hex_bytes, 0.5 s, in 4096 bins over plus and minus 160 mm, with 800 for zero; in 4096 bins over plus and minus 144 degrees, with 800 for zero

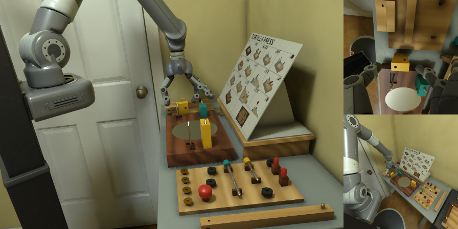R 3 359 1085, 0 100 -1, 100 0 7, 89, tips 0 -63 176, 30 124 157, 0 50 178, -30 122 159. Base. Camera 461, -4 36 93, 99 11 0

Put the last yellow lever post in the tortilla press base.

8007FD80B8008008008AE8008667FF8007EF8178007517DC8007EA80F800800800
